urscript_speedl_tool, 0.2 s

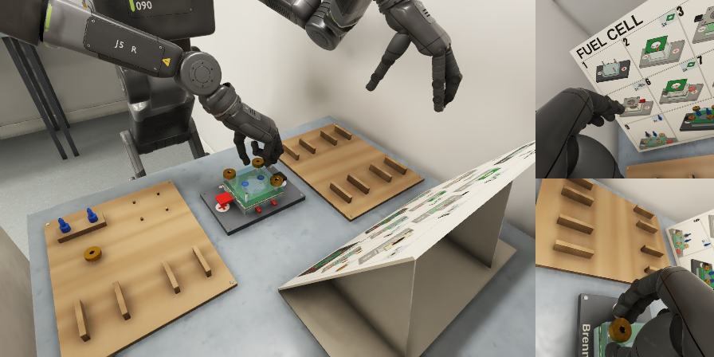R -12 384 527, 0 100 1, 99 0 11, 28, tips 15 25 124, 24 68 126, 6 68 125, -10 41 63, -21 39 57. L 241 211 489, -1 100 0, -80 0 59, 96, tips 15 12 123, 21 -106 124, 4 -106 125, -13 -107 122, -28 -105 102. Base. Camera 446, 2 64 77, 100 -3 0

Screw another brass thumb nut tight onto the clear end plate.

speedl(in_tool([-0.007, 0.003, -0.004, -0.03, -0.02, -0.91]), a=5) # right
rq_move(182) # right
set_thumb([0.000, 0.000, 0.000]) # right
set_index([0.000, 0.000, 0.000]) # right
set_middle([0.000, 0.000, 0.000]) # right
set_ring([0.000, 0.000, 0.005]) # right
set_little([0.000, -0.001, 0.005]) # right
speedl(in_tool([-0.002, -0.001, 0.000, 0.00, 0.00, 0.00]), a=5) # left
rq_move(0) # left
set_thumb([0.000, 0.000, 0.000]) # left
set_index([0.000, 0.000, 0.000]) # left
set_middle([0.000, 0.000, 0.000]) # left
set_ring([0.000, 0.000, 0.000]) # left
set_little([0.000, 0.000, 0.000]) # left
set_base([0.000, 0.000, 0.00])
